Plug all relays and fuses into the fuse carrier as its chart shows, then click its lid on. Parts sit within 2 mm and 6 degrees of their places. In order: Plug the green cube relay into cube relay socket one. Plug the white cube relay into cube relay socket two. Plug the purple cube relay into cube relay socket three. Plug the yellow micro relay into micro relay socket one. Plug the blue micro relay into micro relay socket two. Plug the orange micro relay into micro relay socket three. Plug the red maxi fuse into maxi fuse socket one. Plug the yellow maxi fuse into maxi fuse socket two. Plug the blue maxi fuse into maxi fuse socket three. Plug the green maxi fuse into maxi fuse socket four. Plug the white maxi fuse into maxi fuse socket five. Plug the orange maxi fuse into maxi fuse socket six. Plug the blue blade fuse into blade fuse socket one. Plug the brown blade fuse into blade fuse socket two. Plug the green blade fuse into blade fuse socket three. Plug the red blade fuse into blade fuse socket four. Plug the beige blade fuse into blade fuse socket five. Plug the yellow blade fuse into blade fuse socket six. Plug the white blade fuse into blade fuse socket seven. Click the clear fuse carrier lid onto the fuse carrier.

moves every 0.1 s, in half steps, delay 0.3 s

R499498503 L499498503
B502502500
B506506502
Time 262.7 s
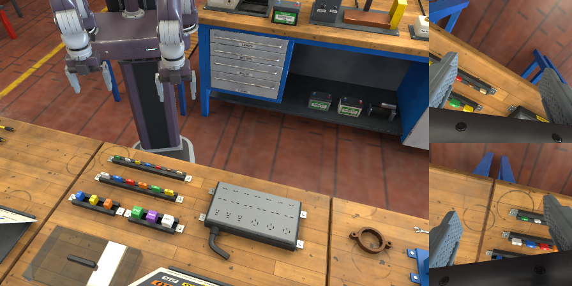C548 R399657453500600500599500513094e385542487 L468662446500600500599500512094e468548487

B513512504
B519518505
B525524507
L507502496 B531529509
B536533510
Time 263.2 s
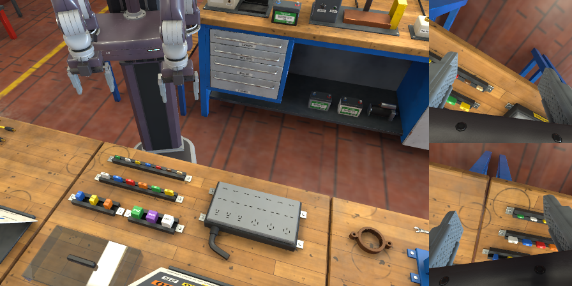C548 R403657450500600500599500514094e388542485 L472661444500600499599500513094e471548485

B540538511
B544541512
B547544512
B550547513
B551549514
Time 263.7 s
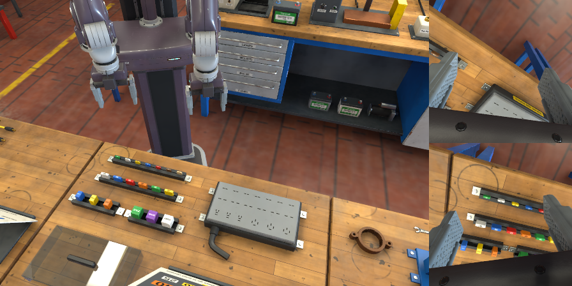C548 R427657433500600500598500517094e409542469 L496662429500600500599500517094e492548472

B552549515
B551548514
B550548514
B548546513
B546543513
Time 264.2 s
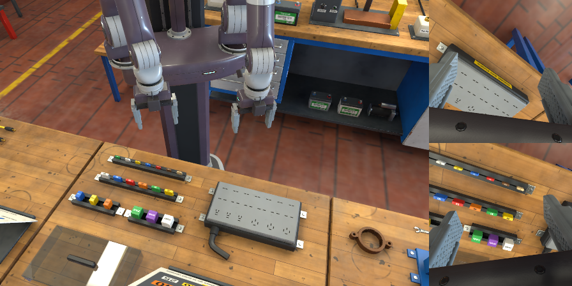C548 R462657410500600500597500522094e440542446 L531662410500600500598500522094e523548452

B542540512
B538536511
B533531509
B528527507
B522521506
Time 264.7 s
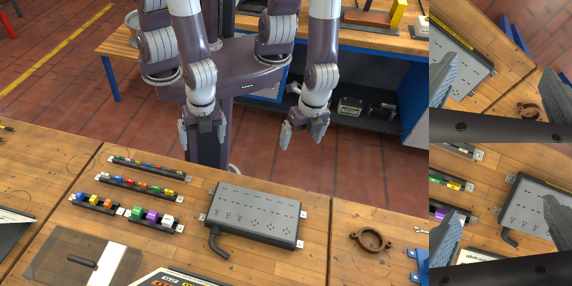C548 R494657391500600501596500527094e472542425 L564662394500600500596500526094e555548436

B517515505
B511509503
hold
hold
hold
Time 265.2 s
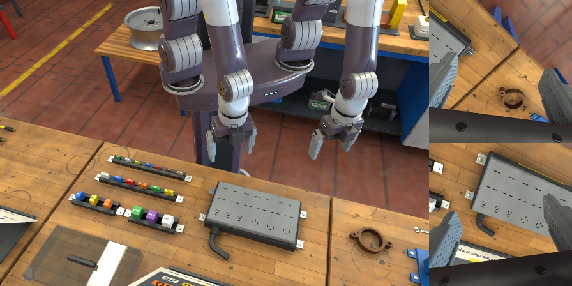C548 R511657382500600500596500529094e490542414 L581662386500600500596501529094e572548428

hold
hold
R502500499 L503500501
R491500500500496500500 L503498505
R479502503500492500500 L507498512
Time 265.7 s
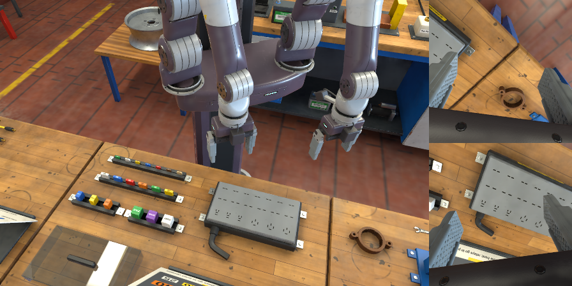C548 R511657381500600500596500529094e491542413 L580661386500600500596500529094e573548427

R458506503500486500500 L513498523
R441510501500478500500 L521498530
R423514497500472500500 L528498535
R413516496498466501500 L532498542
R405518498499464503500 L535498547
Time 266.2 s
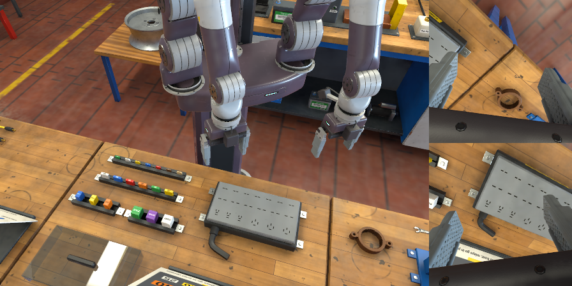C548 R505658381500600501593499537094e489542413 L583662389500600500596500529094e574548428

R403518499499464503500 L536498549
R403518499499464503500 L537498546
R403518499499464503500 L536498544
R403518499499464503500 L531498540
R404518496499464503500 L526498534
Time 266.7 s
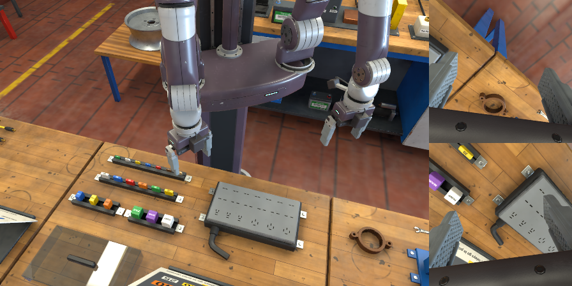C548 R482663379501600501577499564094e479543408 L592662400499600499596501529094e579545434

R404518496499464503500 L518500524
R405518498499464503500 L510500515
R412516498500468504500 L505498509
R424514499500472504500 L502498503
R437512498499476503500
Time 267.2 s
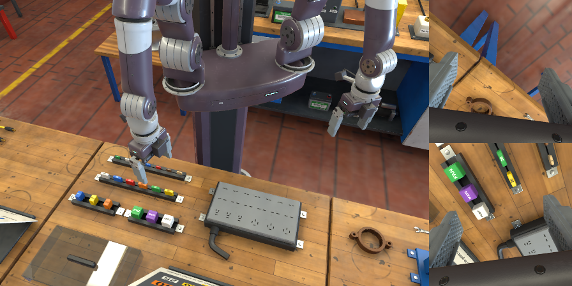C548 R456668377502600500551499586094e465547403 L599662408500600499596501529094e582544439

R449508499499480503500
R466504501499488503500
R480502502499492503500
R491500500
hold
